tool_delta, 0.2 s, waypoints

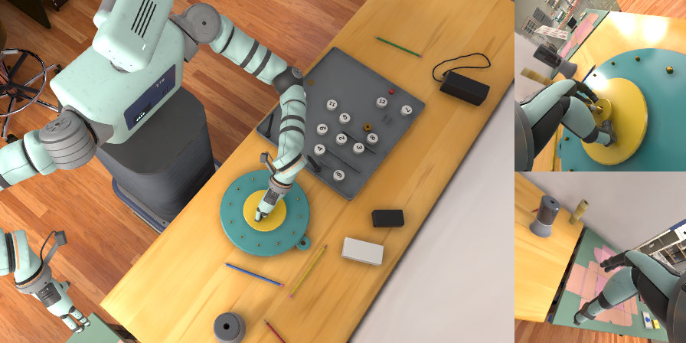R -387 936 83, 1 100 0, 54 0 -84, 81, tips 13 -10 103, 18 89 104, 3 90 105. L 32 1165 367, -1 100 0, 49 0 87, 22, tips 14 -16 91, 14 -62 91, 5 -38 52. Base. Camera 1198, 1 92 39, 100 -1 0

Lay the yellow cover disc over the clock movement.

R500500500 L500500501500500500497t501500500i501500500m500500500 B500500500
